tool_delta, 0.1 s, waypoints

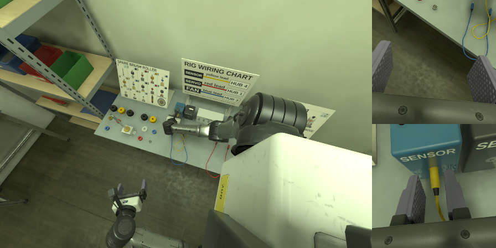R -67 885 456, 24 60 76, 96 0 -29, 26. L -234 648 -11, -13 62 78, 99 -1 17, 94. Base. Camera 962, 0 91 41, 100 0 0

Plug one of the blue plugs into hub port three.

R499509465500500500510 L500500500 B500500500
